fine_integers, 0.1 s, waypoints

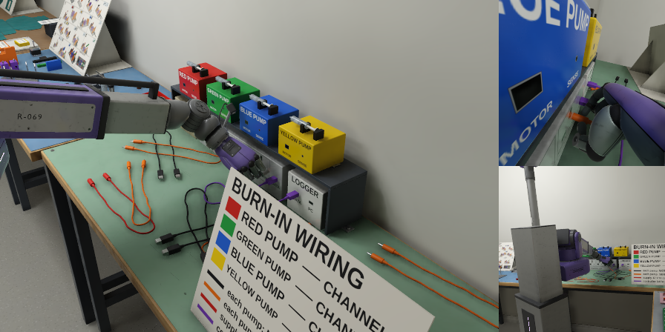R 718 206 852, 50 10 -86, 38 -92 12, 0, tips 15 34 104, 19 60 104, 7 32 70, -7 29 64, -17 31 56. Base. Camera 482 -861 1530, 16 84 -51, 98 -20 -1
71836,20574,85155,29500,6415,8239,0,1489,3433,10438,1864,6028,10398,705,3249,7019,-734,2925,6407,-1744,3093,5598,0,0,0

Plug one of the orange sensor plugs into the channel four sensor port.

71782,20554,85145,29591,6344,8209,535,1573,2862,10346,1753,6643,10463,705,3346,7702,-803,2926,6886,-1745,3096,6090,32,3,6
